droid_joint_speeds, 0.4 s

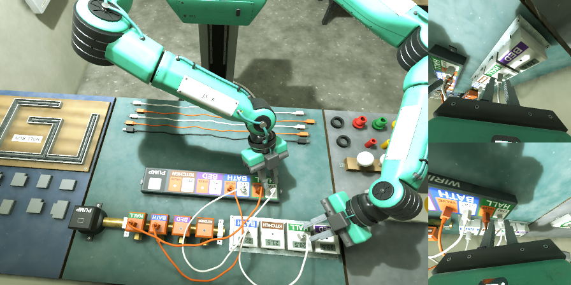R joints 99 -5 -117 82 66 -47 74, 644 187 81, 50 28 -82, -49 87 -1, 22. L joints 84 45 -97 66 121 -53 -57, 768 291 80, 25 -55 -80, 91 42 0, 22. Torso joints 653. Base. Camera 858 50 747, -44 -3 -90, -7 100 0

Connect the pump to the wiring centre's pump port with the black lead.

[0.37, 0.21, 0.13, 0.31, 0.66, -0.30, -0.59, 0.80, 0.38, 0.13, -0.18, 0.31, -0.30, -0.30, 0.33, 0.80, 0.001, 0.000, 0.000, 0.000]
